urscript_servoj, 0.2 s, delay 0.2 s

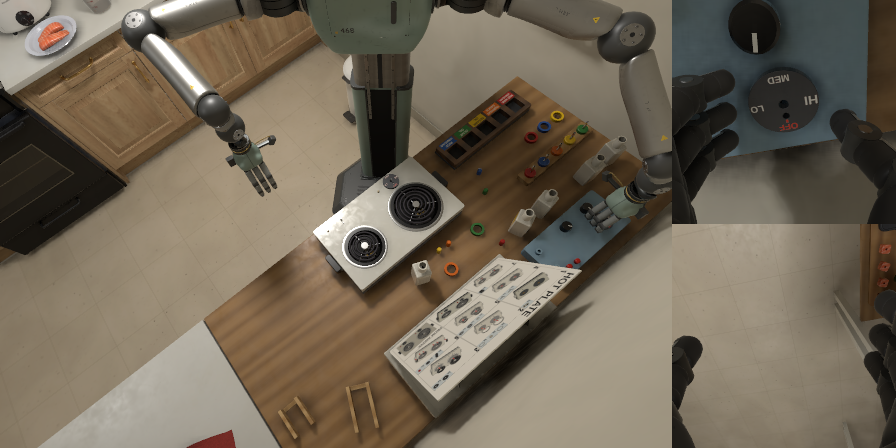R joints 94 71 -110 125 -75 -9 104, 388 -341 183, 0 0 -100, 78 62 0, 115, tips 0 -67 145, 23 66 147, 0 66 147, -23 66 147. L joints 80 70 -121 53 -53 19 21, 415 704 74, -1 1 -100, -49 87 1, 64, tips 0 41 145, 23 -40 147, 0 -40 147, -23 -40 147. Torso joints 916. Base. Camera 964 122 1204, -38 -17 -91, -13 98 -13
servoj([1.6342, 1.2327, -1.9243, 2.1790, -1.3124, -0.1510, 1.8200]) # right
rq_move(23) # right
set_thumb([0.000, -0.067, 0.145]) # right
set_index([0.023, 0.066, 0.147]) # right
set_middle([0.000, 0.066, 0.147]) # right
set_ring([-0.023, 0.066, 0.147]) # right
servoj([1.3896, 1.2188, -2.1168, 0.9273, -0.9332, 0.3372, 0.3580]) # left
rq_move(127) # left
set_thumb([0.000, 0.041, 0.145]) # left
set_index([0.023, -0.040, 0.147]) # left
set_middle([0.000, -0.040, 0.147]) # left
set_ring([-0.023, -0.040, 0.147]) # left
set_torso([0.916])
set_base([0.000, 0.000, 0.0000])

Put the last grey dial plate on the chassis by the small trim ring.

servoj([1.6342, 1.2314, -1.9243, 2.1791, -1.3128, -0.1511, 1.8215]) # right
set_index([0.023, 0.065, 0.147]) # right
set_ring([-0.023, 0.065, 0.147]) # right
servoj([1.3238, 1.1838, -2.1087, 0.8849, -0.8810, 0.3617, 0.3781]) # left
rq_move(128) # left
set_ring([-0.023, -0.040, 0.146]) # left
set_base([0.000, 0.000, -0.0005])
